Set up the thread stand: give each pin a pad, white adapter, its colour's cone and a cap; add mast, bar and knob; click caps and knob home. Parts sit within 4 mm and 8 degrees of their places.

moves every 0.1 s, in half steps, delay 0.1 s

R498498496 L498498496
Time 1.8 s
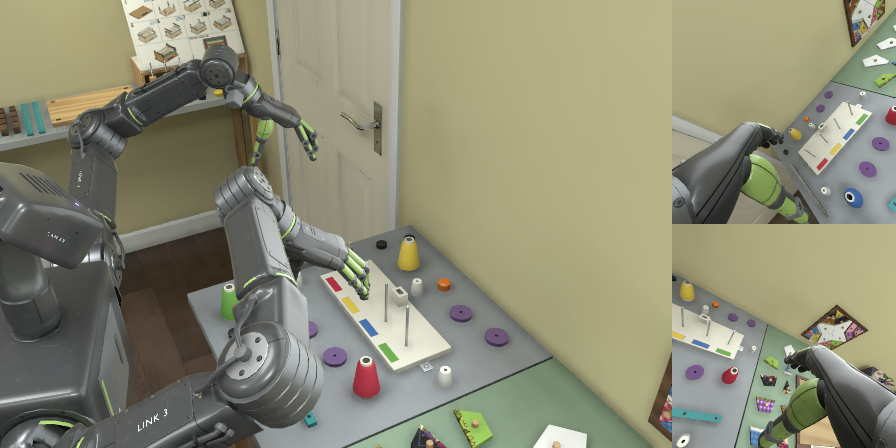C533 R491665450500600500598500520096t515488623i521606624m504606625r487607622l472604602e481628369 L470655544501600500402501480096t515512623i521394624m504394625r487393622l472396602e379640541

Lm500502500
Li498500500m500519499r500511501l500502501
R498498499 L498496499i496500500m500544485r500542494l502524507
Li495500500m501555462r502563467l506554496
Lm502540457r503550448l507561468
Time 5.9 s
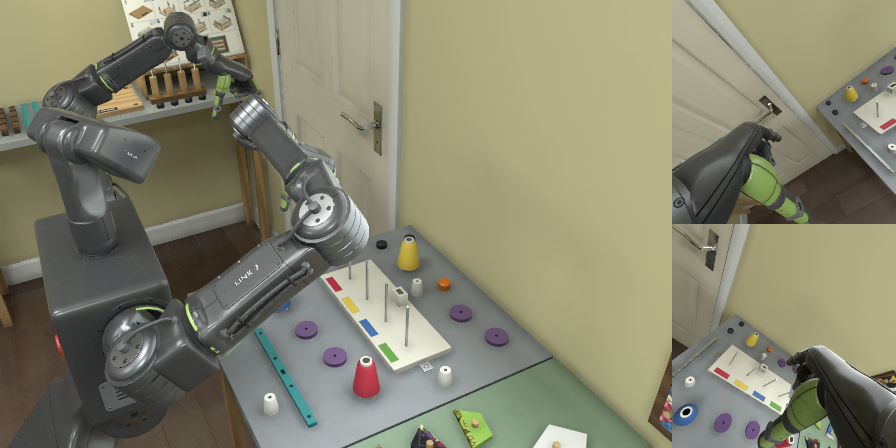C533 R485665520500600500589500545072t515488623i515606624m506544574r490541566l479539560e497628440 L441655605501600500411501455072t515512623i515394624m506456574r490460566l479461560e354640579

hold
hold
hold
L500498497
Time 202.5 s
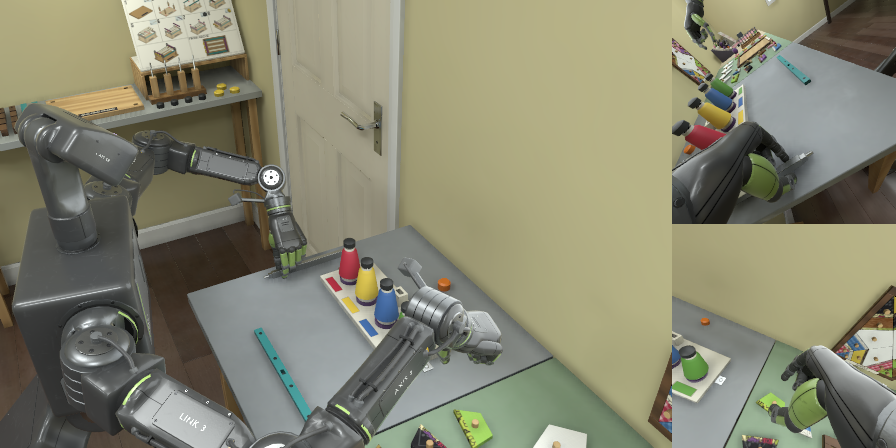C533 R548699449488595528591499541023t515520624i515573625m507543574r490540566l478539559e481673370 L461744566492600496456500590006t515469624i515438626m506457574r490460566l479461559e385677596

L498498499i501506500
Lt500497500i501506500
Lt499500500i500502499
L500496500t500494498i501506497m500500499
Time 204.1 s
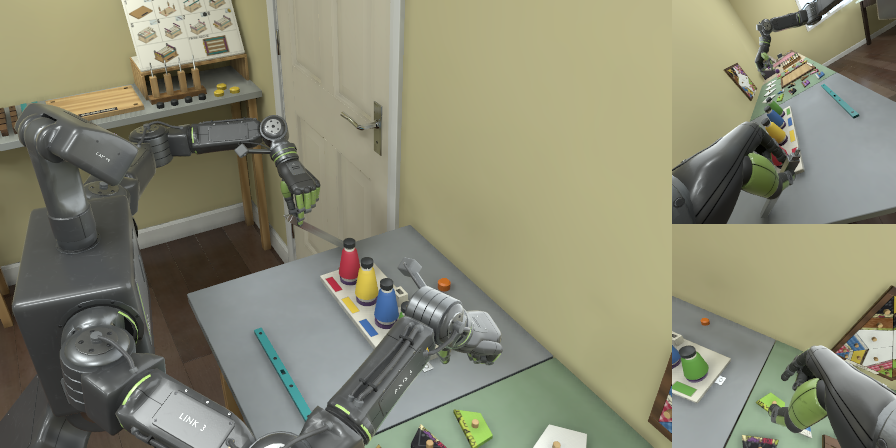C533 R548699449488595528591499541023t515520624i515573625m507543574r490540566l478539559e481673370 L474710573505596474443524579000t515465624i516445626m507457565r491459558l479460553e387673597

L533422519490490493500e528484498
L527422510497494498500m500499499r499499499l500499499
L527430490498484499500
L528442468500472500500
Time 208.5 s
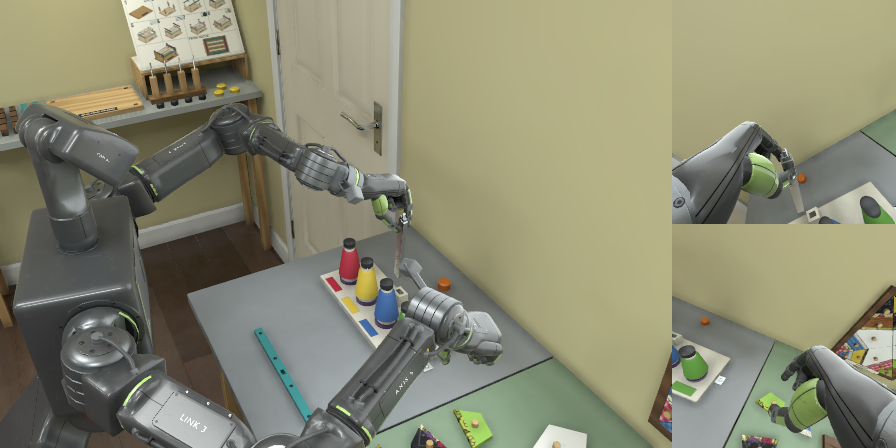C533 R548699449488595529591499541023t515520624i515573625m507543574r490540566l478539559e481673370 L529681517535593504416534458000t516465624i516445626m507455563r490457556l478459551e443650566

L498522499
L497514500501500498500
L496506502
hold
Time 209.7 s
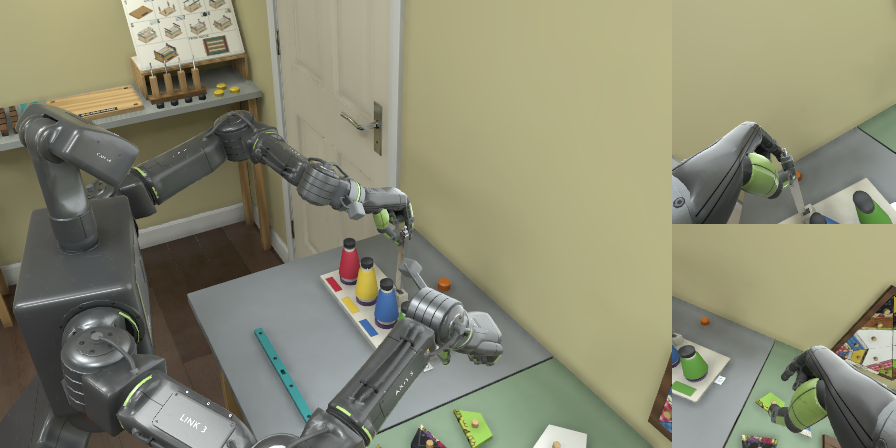C533 R548699449488595529591499541023t515520624i515573625m507543574r490540566l478539559e481673370 L530687517536593505416534458000t516465624i516445626m507455563r490457556l478459551e443653566

L496506502
L496506502
L496496502
L498496503
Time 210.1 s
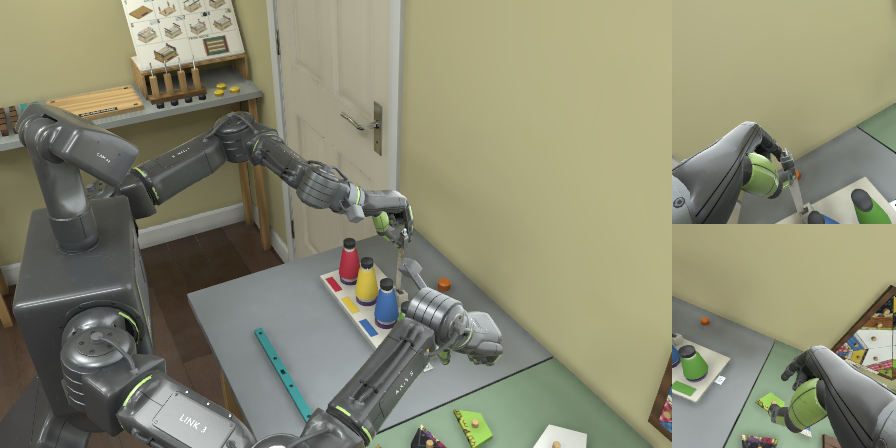C533 R548699449488595529591499541023t515520624i515573625m507543574r490540566l478539559e481673370 L530688516536593504416535458000t516465624i516445626m507455563r490457556l478459551e443654566

hold
hold
L497496500
hold
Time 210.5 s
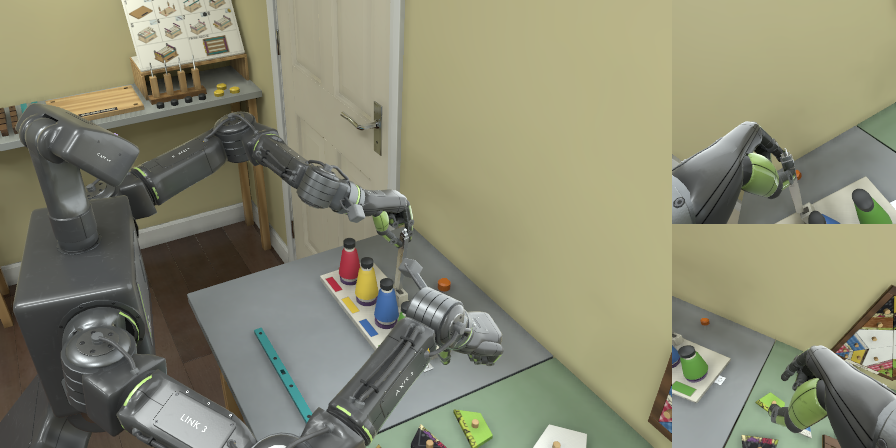C533 R548699449488595529591499541023t515520624i515573625m507543574r490540566l478539559e481673370 L530688517536593505416534458000t516465624i516445626m507455563r490457556l478459551e443654566

L497496500497500500500
L498496496484504501500
L497498493473506503500
L497496508468508504500
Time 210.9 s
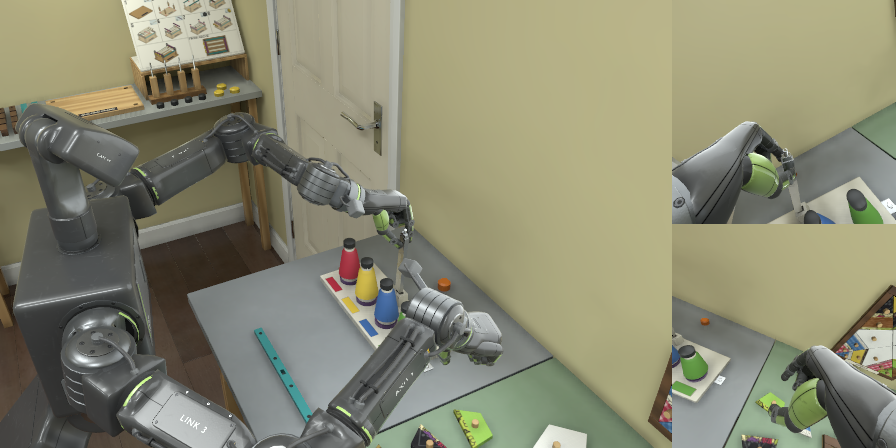C533 R548699449488595529591499541023t515520624i515573625m507543574r490540566l478539559e481673370 L530688515534594494414529457000t515465624i516445626m507455563r490457556l478459551e442656568

L500492524465508505500
L499490536463506503500
L498490540463504503500
L500490542464504502500
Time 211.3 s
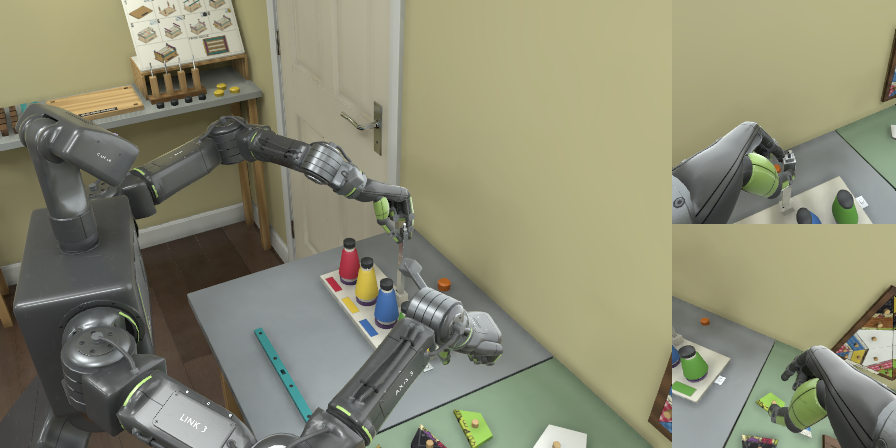C533 R548699449488595529591499541023t515520624i515573625m507543574r490540566l478539559e481673370 L530687520531591471412516456000t514465624i516445626m507455563r490457556l478459551e437659574

L500492542466504503500e466518530
L498496540469502502500
L498496540469500502500
L499498536474500501500
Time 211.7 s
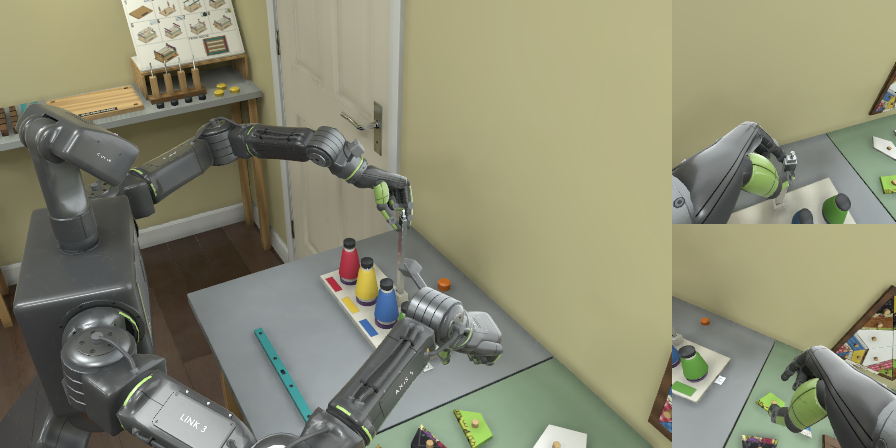C533 R548699449488595529591499541023t515520624i515573625m507543574r490540566l478539559e481673370 L530686528528582450411503455000t514465624i516445626m507455563r490457556l478459551e430664581

L500500532480500501500
L498502523487500501500
L499504519492500501500t503486495i502512495
L497506510
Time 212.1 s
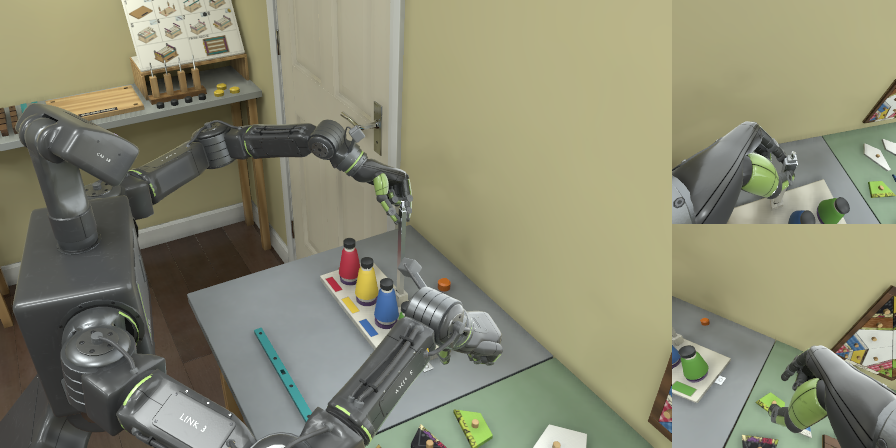C533 R548699449488595529591499541023t515520624i515573625m507543574r490540566l478539559e481673370 L530686534528574439411496455000t514465624i516445625m507455563r490457556l478459551e426667584

L498506503
hold
L498506499
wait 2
L498508499
L498512499
L498516499503500502500
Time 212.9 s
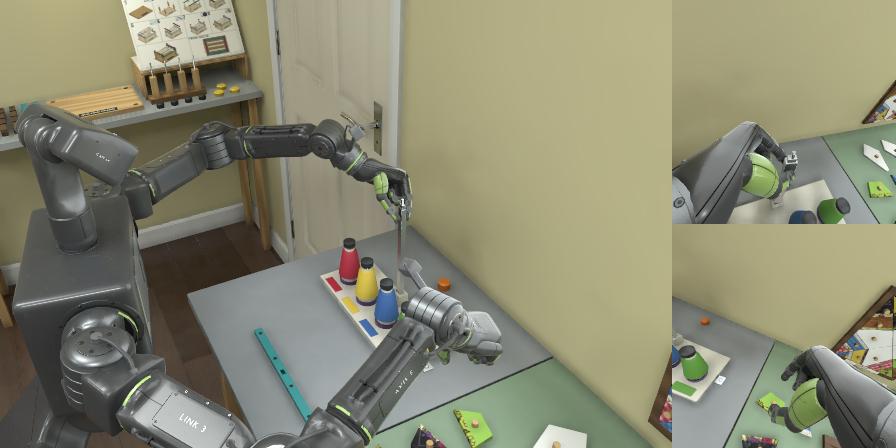C533 R548699449488595529591499541023t515520624i515573625m507543574r490540566l478539559e481673370 L530686535527573438411496455000t515465624i516445625m507455563r490457556l478459551e426668584

L497522500
L499496502500500500500
L500494500499500502500
hold
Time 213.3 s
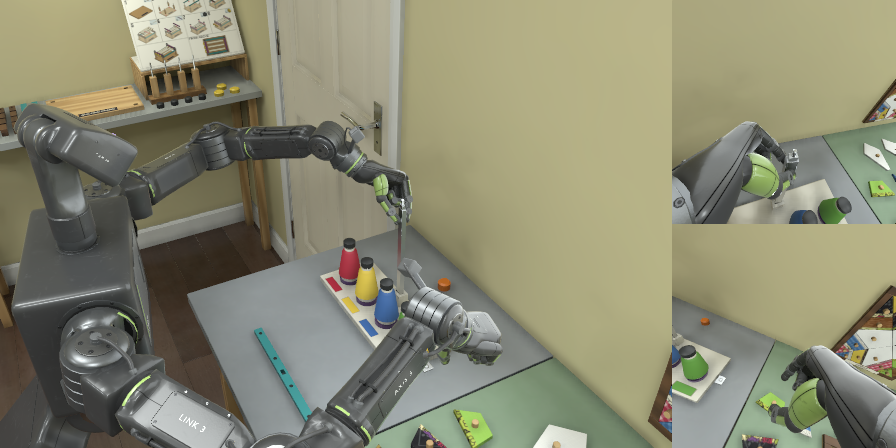C533 R547699449488595529591499541023t515520624i515573625m507543574r490540566l478539559e481673370 L530687535527574438410496456000t516465624i516445625m507455563r490457556l478459551e426669584

L497496498
L494494498
hold
L497490500502500501500
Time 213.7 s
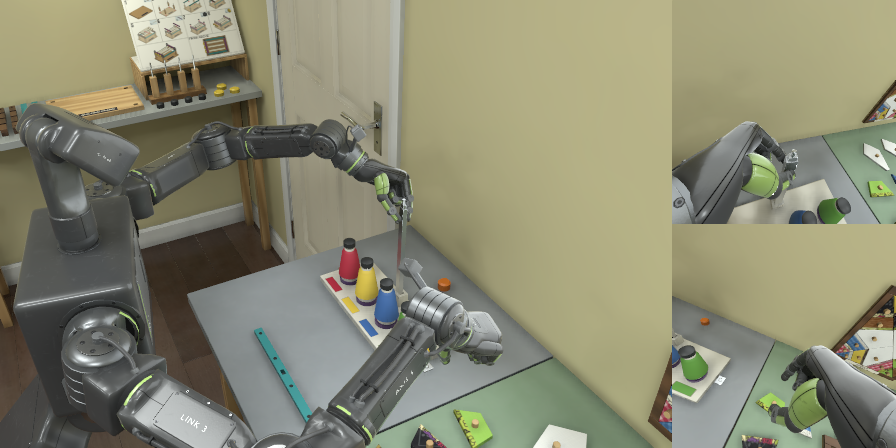C533 R548699449488595528591499541023t515520624i515573625m507543574r490540566l478539559e481673370 L531686535527574438411495456000t515465624i516445625m507455563r490457556l478459551e426668584

L498476499
L498466499
L498468499
L496476495507500500500
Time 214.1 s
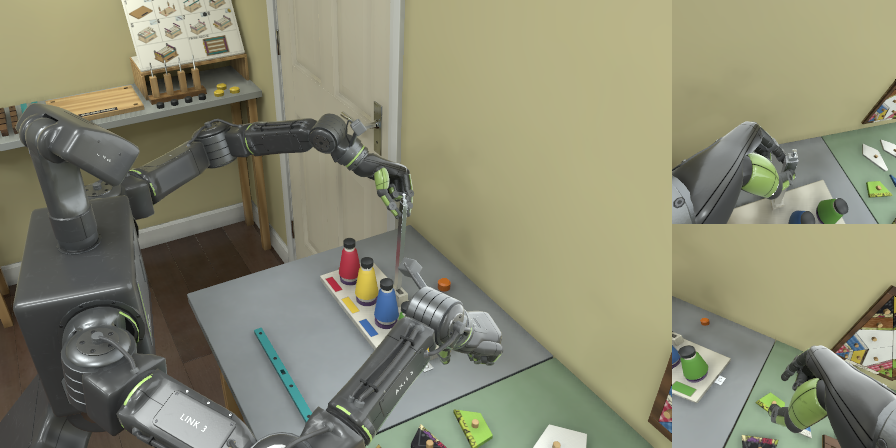C533 R548699449488595528591499541023t515520624i515573625m507543574r490540566l478539559e481673370 L531682534526574439411495456000t515465624i516445625m507455563r490457556l478459551e427666583

L496484482518498498500
L496492470530496496500
L495496465534496497500
L495494465534496497500
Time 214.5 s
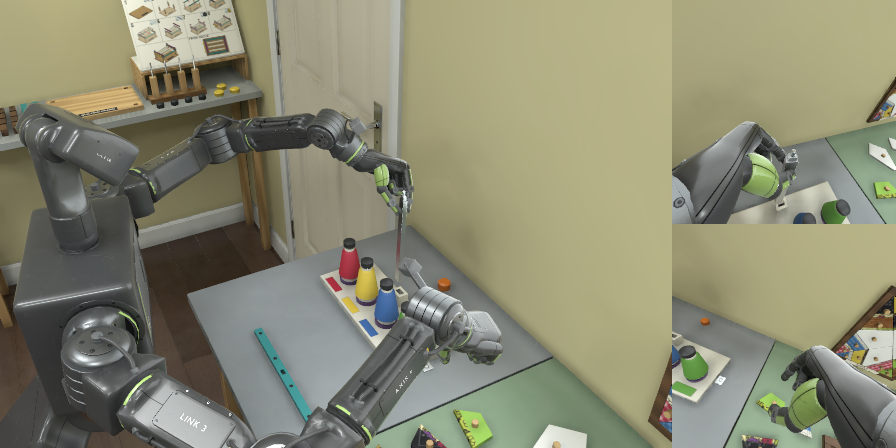C533 R548699449488595528591499541023t515520624i515573625m507543574r490540566l478539559e481673370 L530680531529583451411503454000t515465624i516445625m507455563r490457556l478459551e430661580

L494494467534496497500e526468474
L496494468534496497500e524466473
L496494468532496496500
L496496468532496496500
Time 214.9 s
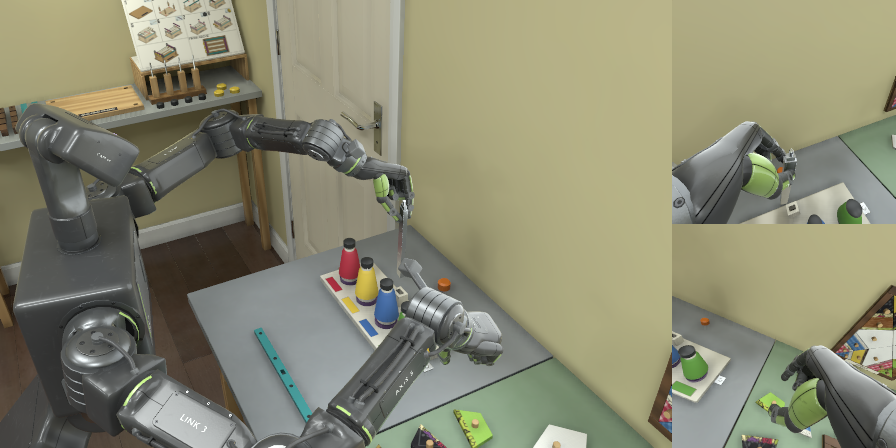C533 R548699449488595528591499541023t515520624i515573625m507543574r490540566l478539559e481673370 L530679525531591472413516454000t515465624i516445625m507455563r490457556l478459551e434656576

L494496467534496497500
L496494468534496497500
L495496472530496496500
L495496479521496498500
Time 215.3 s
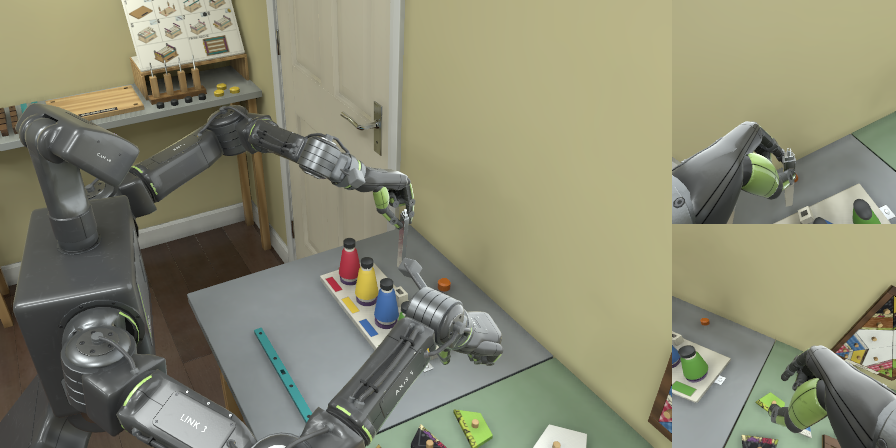C533 R548699449488595528591499541023t515520624i515573625m507543574r490540566l478539559e481673370 L530679519534594495415529456000t516465624i516445625m507455563r490457556l478459551e441651568

L495498489511498498500
hold
hold
hold
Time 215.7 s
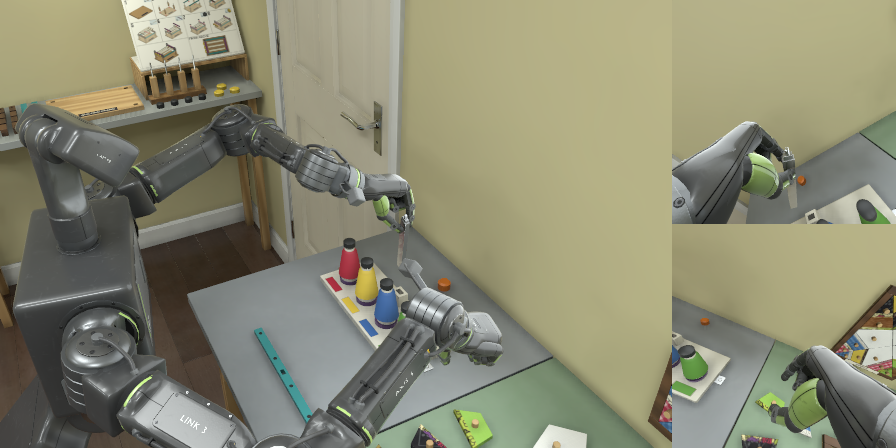C533 R548699449488595529591499541023t515520624i515573625m507543574r490540566l478539559e481673370 L530679516536593506416535458000t516465624i516445625m507455563r490457556l478459551e443649565

hold
hold
hold
hold
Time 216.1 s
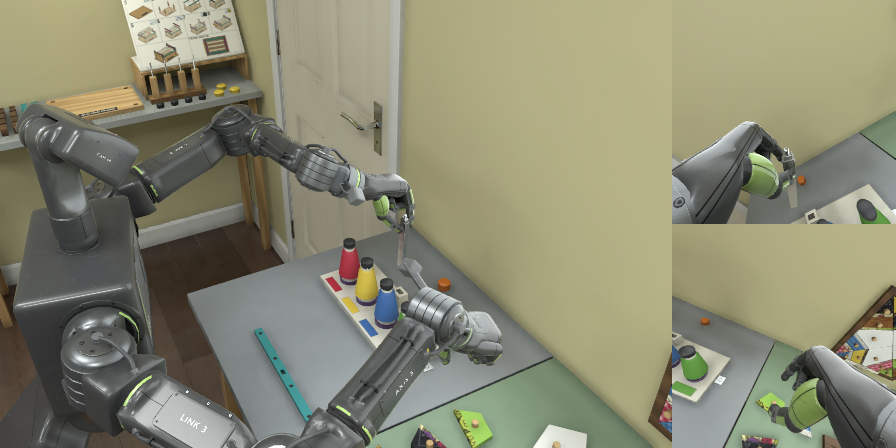C533 R548699449488595529591499541023t515520624i515573625m507543574r490540566l478539559e481673370 L530679516536593505416535458000t516465624i516445625m507455563r490457556l478459551e443649565

hold
L496504495
L495514489
L495522487
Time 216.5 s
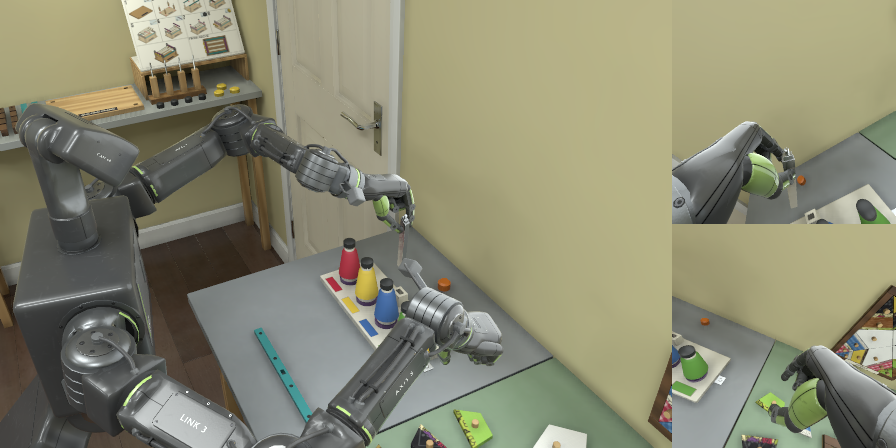C533 R548699449488595529591499541023t515520624i515573625m507543574r490540566l478539559e481673370 L530679515536593505416535458000t516465624i516445625m507455563r490457556l478459551e443649564

L495524487
L495522489
L495522494e504508498
L496518499e501502498
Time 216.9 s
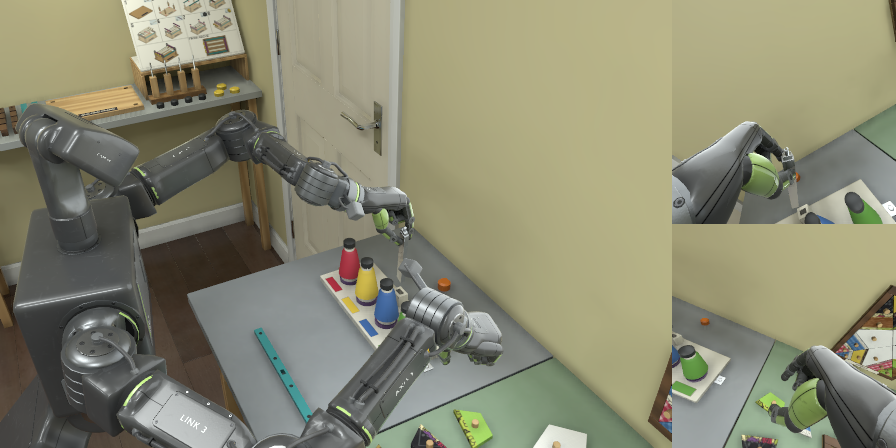C533 R548699449488595529591499541023t515520624i515573625m507543574r490540566l478539559e481673370 L529685512536593505416535458000t516464624i516445625m507455563r490457556l478459551e445652563

L497514500
L497506500499500502500
hold
hold
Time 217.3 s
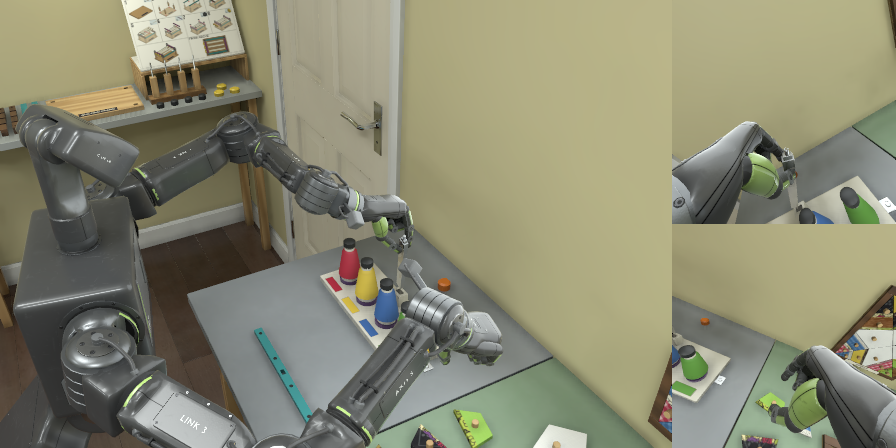C533 R548699449488595529591499541023t515520624i515573625m507543574r490540566l478539559e481673370 L529688512535593505416534458000t516464624i516445625m507455563r490457556l478459551e445652563

hold
L498500503
L498504503
L498506503
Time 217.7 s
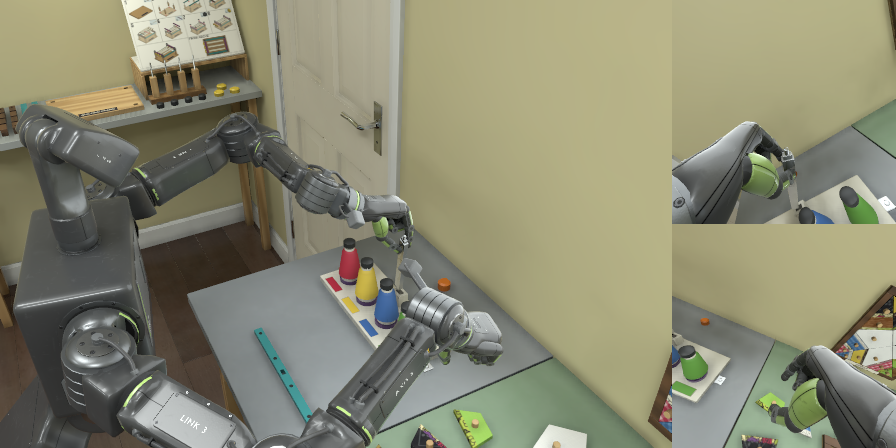C533 R548699449488595529591499541023t515520624i515573625m507543574r490540566l478539559e481673370 L529688512535594505416534458000t516464624i516445625m507455563r490457556l478459551e445653563

L496506502
L496506502
L497506500
L497504500
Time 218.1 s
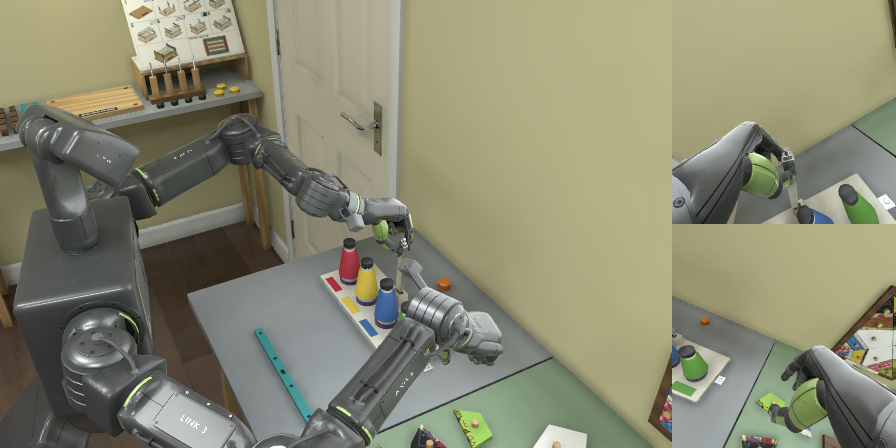C533 R548699449488595529591499541023t515520624i515573625m507543574r490540566l478539559e481673370 L529690512535594505416534458000t516464624i516445625m507455563r490457556l478459551e445654563

L497504500
hold
L497498500
L498496503
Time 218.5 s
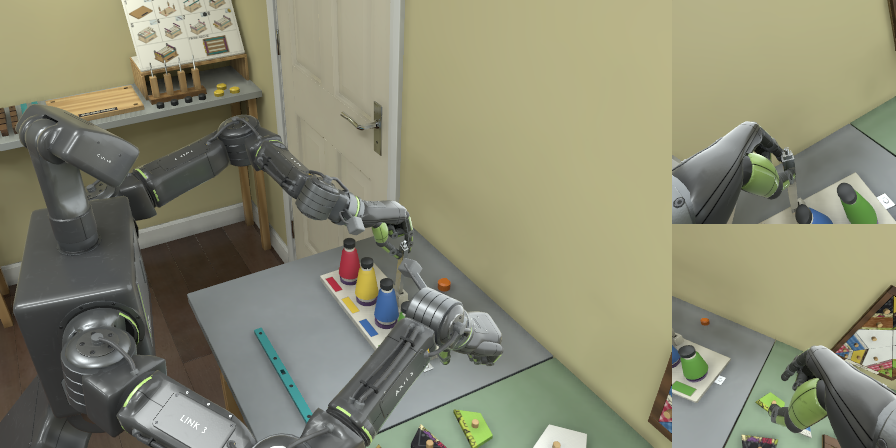C533 R548699449488595529591499541023t515520624i515573625m507543574r490540566l478539559e481673370 L529692512535593505416534458000t516464624i516445625m507455563r490457556l478459551e446654563

hold
hold
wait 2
L497498500498502499500
L496498492484506498500
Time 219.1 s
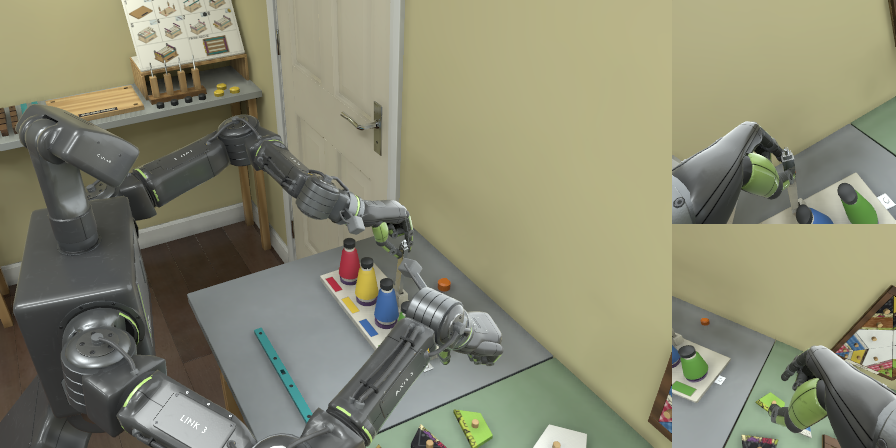C533 R548699449488595529591499541023t515520624i515573625m507543574r490540566l478539559e481673370 L529691512535594505416534458000t516464624i516445625m507455563r490457556l478459551e446654563

L494498488470508498500t499487495
L494492505461510499500
L496486529460510501500
L499484543461508499500
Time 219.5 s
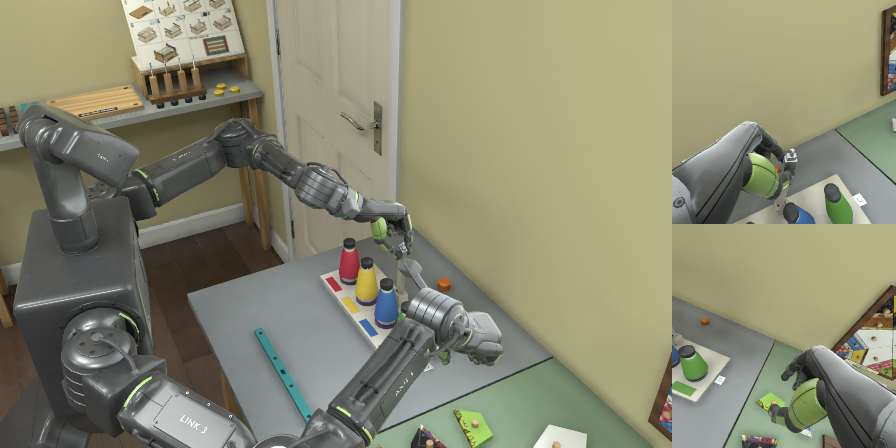C533 R548699449488595529591499541023t515520624i515573625m507543574r490540566l478539559e481673370 L529691511535592482413524457000t514464623i516445625m507455563r490457556l478459551e442658569

L500486549461506499500
L500486552458504500500e452522544
L500488552458504500500t502487496
L500492549463504501500
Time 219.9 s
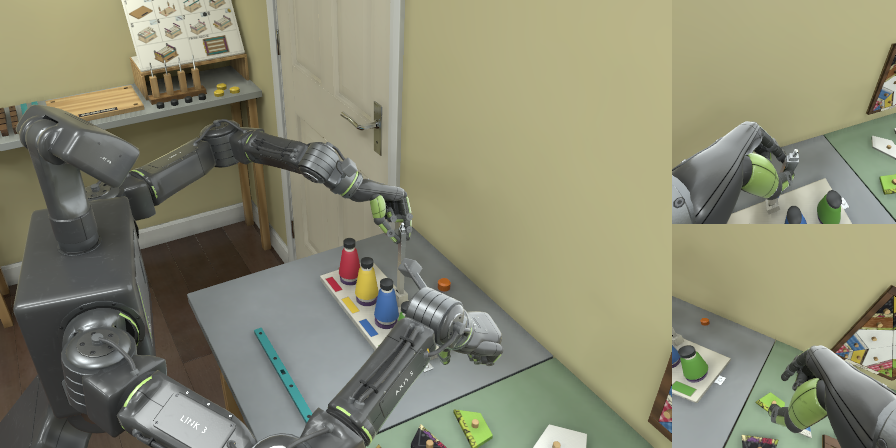C533 R548699449488595529591499541023t515520624i515573625m507543574r490540566l478539559e481674370 L529688521533582454411511455000t514464623i516445625m507455563r490457556l478459551e432664579

L500494549464502499500
L500496544470500498500
L501498540476500500500
L498500530484500501500
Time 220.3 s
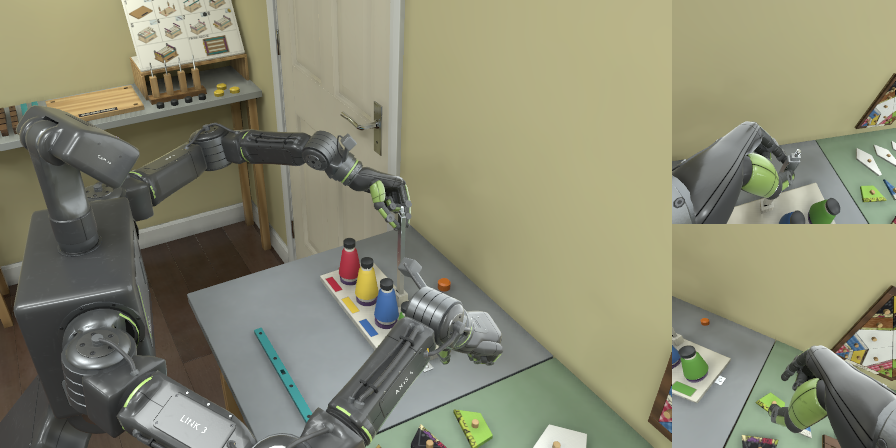C533 R548699449488595529591499541023t515520624i515573625m507543574r490540566l478539559e481674370 L530687530533569435411500455000t514464624i516445625m507455563r490457556l478459551e424669585

L498502523492500501500
L498504513
L499506504
L498506499500500500500
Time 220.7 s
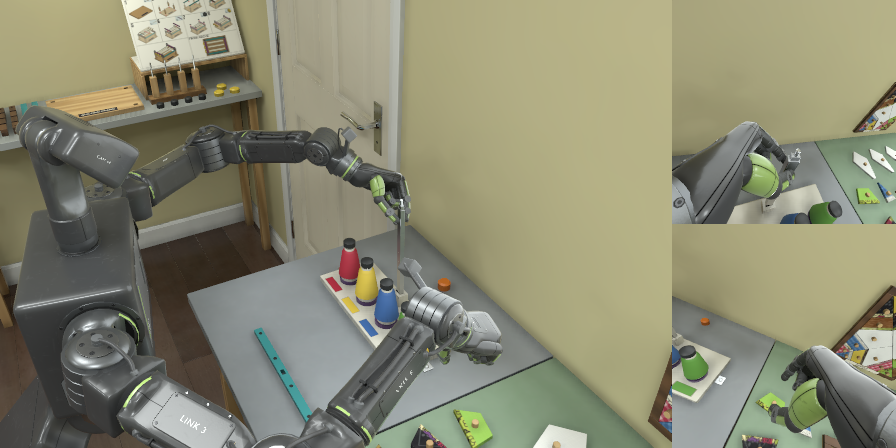C533 R547699449488595529591499541023t515520624i515573625m507543574r490540566l478539559e481674370 L530687534532565431410497456000t515464624i516445625m507455563r490457556l478459551e422671586

hold
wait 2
L498510499
L500514497499500502500
L498520496498500503500
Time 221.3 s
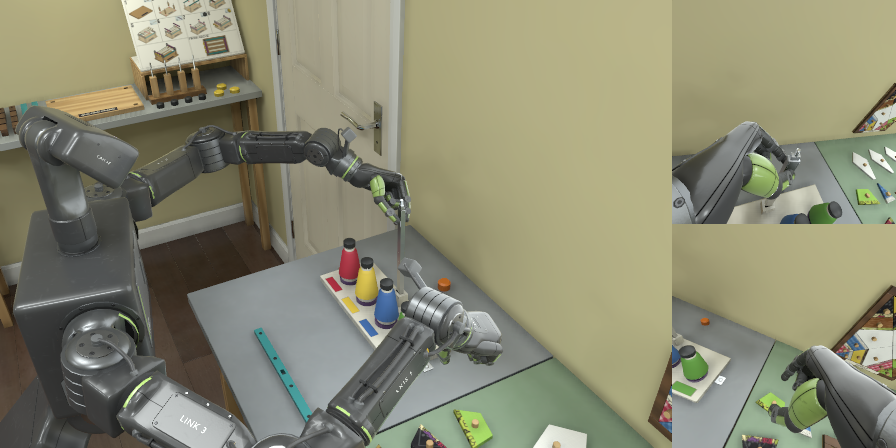C533 R548699449488595529591499541023t515520624i515573625m507543574r490540566l478539559e481674370 L530687534533564431410498455000t515464624i516445625m507455563r490457556l478459551e422672586

L498522496
L500494500500500500500
L499492502502500501500
L498494499
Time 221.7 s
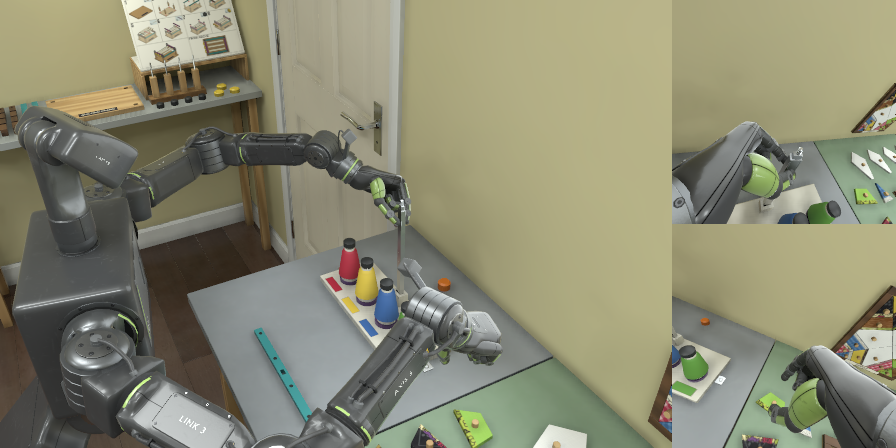C533 R547699449488595529591499541023t515520624i515573625m507543574r490540566l478539559e481674370 L530688534532563430410496456000t515464624i516445625m507455563r490457556l478459551e422672586

hold
hold
hold
Re500490500 L497480498499500502500t502487496e505482496
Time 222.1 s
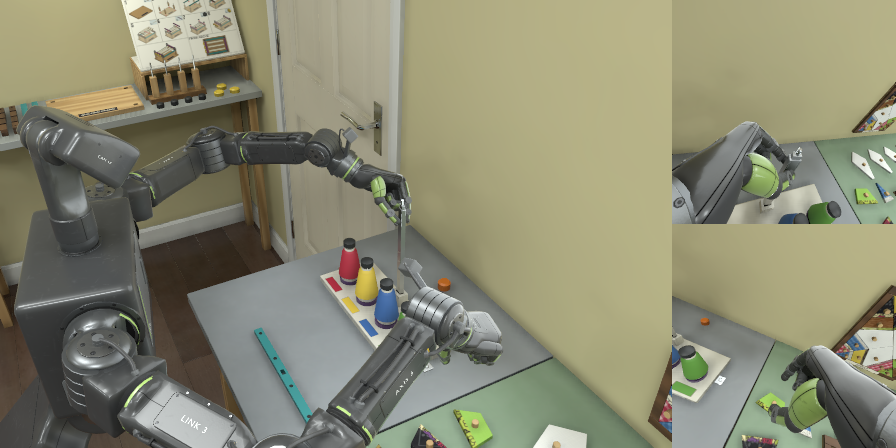C533 R548699449488595528591499541023t515520624i515573625m507543574r490540566l478539559e481674370 L530687534532564430411496456000t515464624i516445625m507455563r490457556l478459551e422672586

L498464499
L498462499
L498476496503498500500
L499480484514498500500
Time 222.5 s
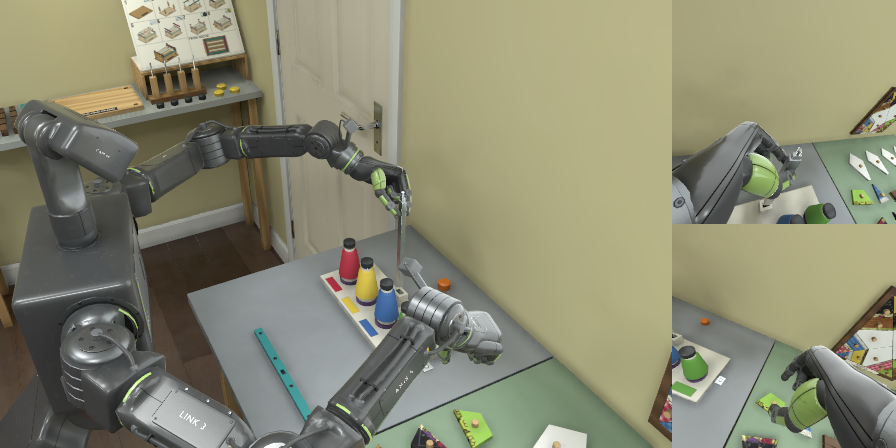C533 R548699449488595528591500541023t515520624i515573625m507543574r490540566l478539559e481672370 L530682534531564430411495456000t515465624i516445625m507455563r490457556l478459551e423669586

L500488473526498501500
L500494466532496500500
L501494464534494500500
L502496467534496500500
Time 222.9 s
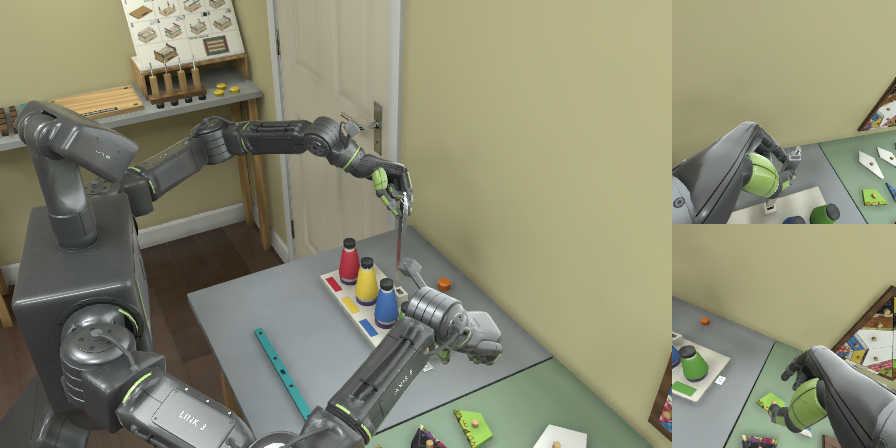C533 R548699449488595528591499541023t515520624i515573625m507543574r490540566l478539559e481672370 L530680530533574442412502453000t515464624i516445625m507455563r490457556l478459551e427664583

L502494467534496500500
L500496468533496502500
L500496466533496502500e535468464
L500496466533496499500e535468461
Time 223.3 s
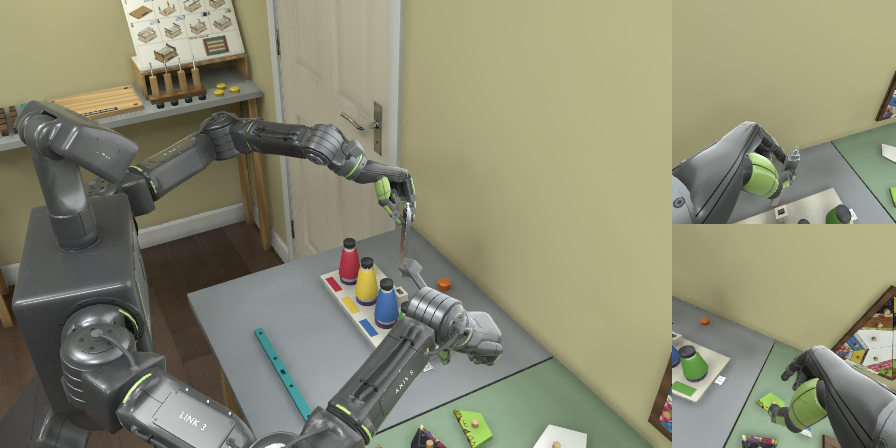C533 R548699449488595528591499541023t515520624i515573625m507543574r490540566l478539559e481672370 L531680522534588466413515453000t516464624i516445625m507455563r490457556l478459551e436656576

L500496466533496499500e535470458
L500496468534496500500e535472454
L500496468533494502500e535474451
L501496471529496501500e531478453
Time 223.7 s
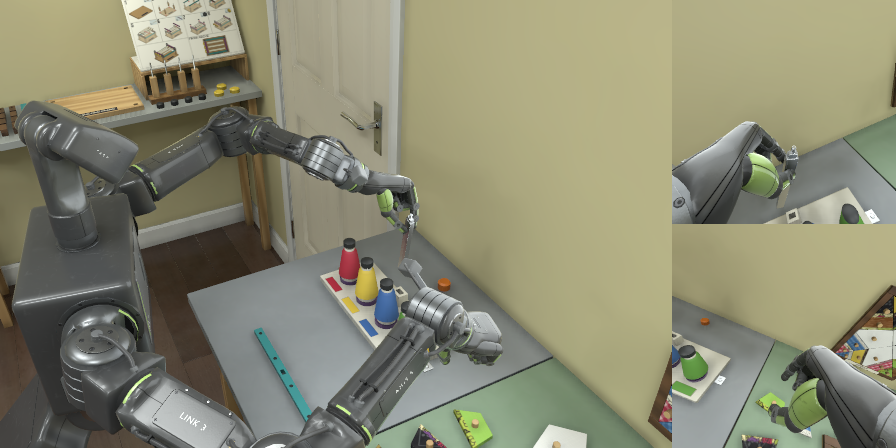C533 R548699449488595528591499541023t515520624i515573625m507543574r490540566l478539559e481672370 L532680516535593487415526455000t516464624i516445625m507455563r490457556l478459551e441652569

L500496476524498500500e525480459
L499498487516498499500
L497498498
hold
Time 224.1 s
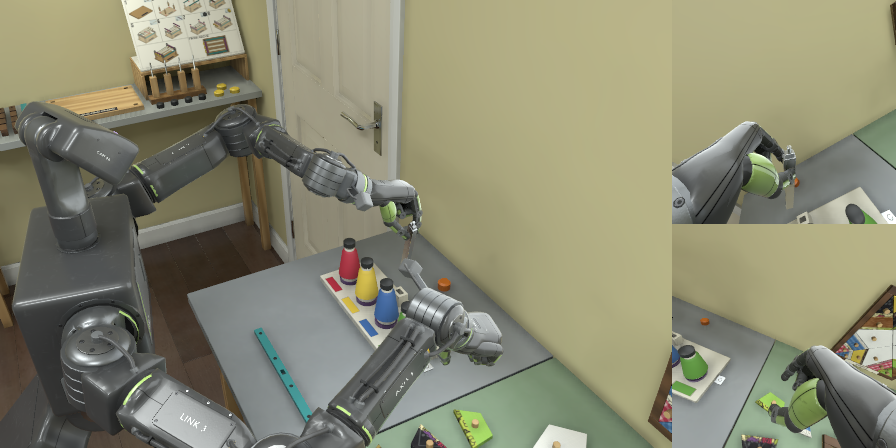C533 R548699449488595529591499541023t515520624i515573625m507543574r490540566l478539559e481673370 L533680512535593504416534458000t516464624i516445625m507455563r490457556l478459551e446647561

hold
hold
hold
hold
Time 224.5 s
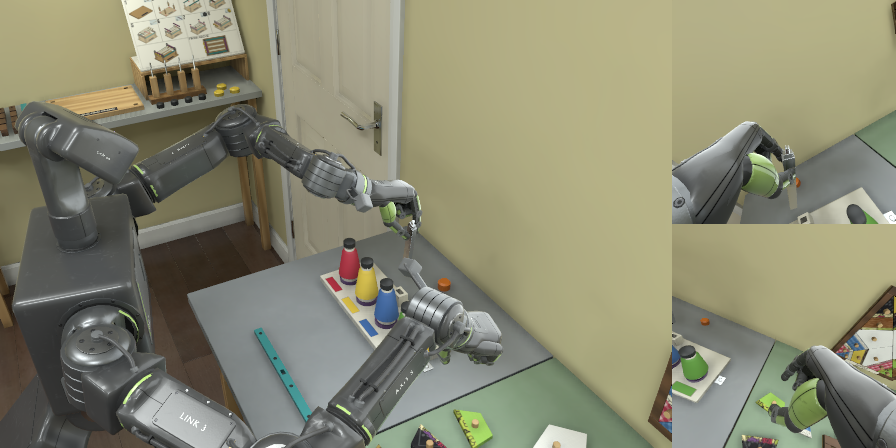C533 R548699449488595529591499541023t515520624i515573625m507543574r490540566l478539559e481673370 L533680512535593505416534458000t516464624i516445625m507455563r490457556l478459551e446647561

hold
hold
L490506500
L482516497
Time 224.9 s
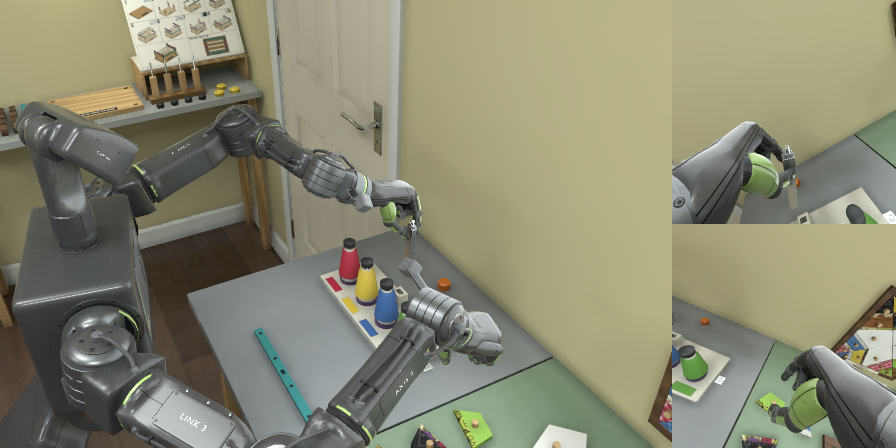C533 R548699449488595529591499541023t515520624i515573625m507543574r490540566l478539559e481673370 L533680512535593505416534458000t516464624i516445625m507455563r490457556l478459551e446647561

L481526496
L485528497
L490526497
L494518501
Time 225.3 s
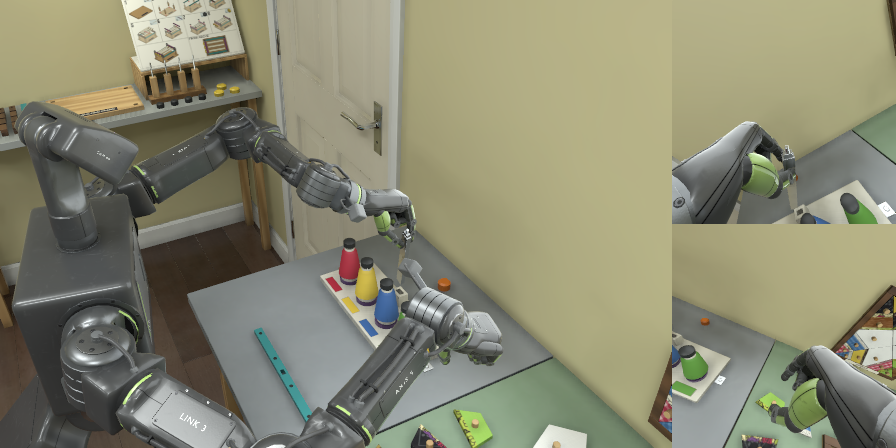C533 R548699449488595529591499541023t515520624i515573625m507543574r490540566l478539559e481673370 L530685511536593504416534458000t516464624i516445625m507455563r490457556l478459551e446650562

L496508502
hold
L497498500t500486495
hold
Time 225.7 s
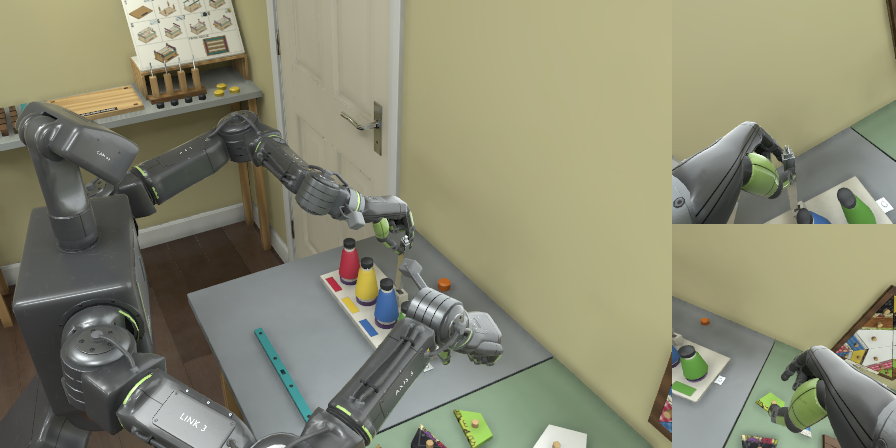C533 R548699449488595529591499541023t515520624i515573625m507543574r490540566l478539559e481673370 L529688511536593504416534458000t516464624i516445625m507455563r490457556l478459551e446652562

L497498500
L497500500
L497504500
L496508502
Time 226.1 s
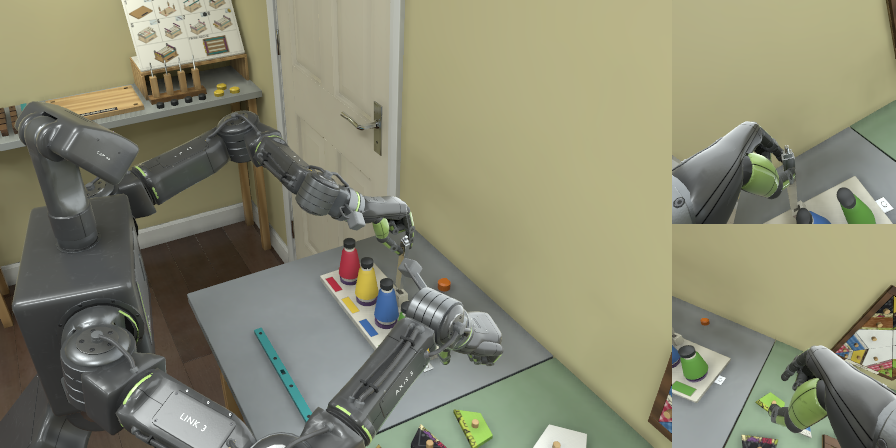C533 R548699449488595529591499541023t515520624i515573625m507543574r490540566l478539559e481673370 L529688511536593504416534458000t516464624i516445625m507455563r490457556l478459551e446652562

L496508502
L496506502
L497504500
L499504502
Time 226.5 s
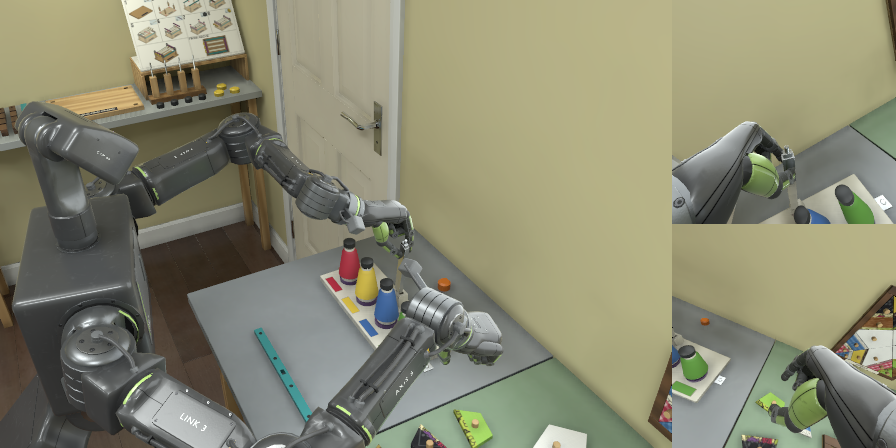C533 R548699449488595529591499541023t515520624i515573625m507543574r490540566l478539559e481673370 L529691511535593504416534458000t516464624i516445625m507455563r490457556l478459551e446653563

L499504502
hold
hold
hold
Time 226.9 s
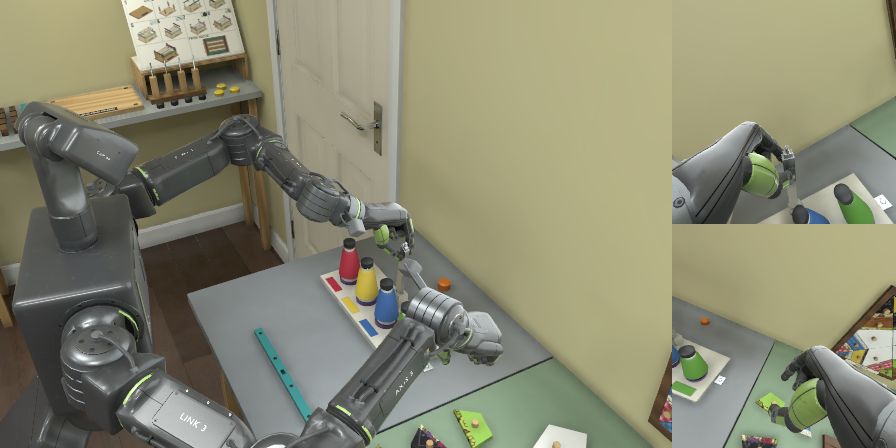C533 R548699449488595529591499541023t515520624i515573625m507543574r490540566l478539559e481673370 L529692511536593504416534458000t516464624i516445625m507455563r490457556l478459551e446654563

L497484500
L497474500
L497472500e498480496
L499476502e498482496
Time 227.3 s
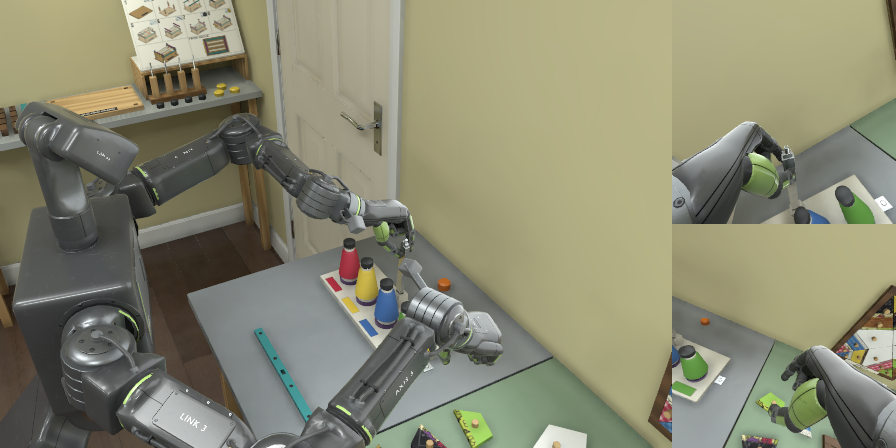C533 R548699449488595529591499541023t515520624i515573625m507543574r490540566l478539559e481673370 L529690511535593504416534458000t516464624i516445625m507455563r490457556l478459551e446653562

L505470503
L511464505
L513464506
L510474507
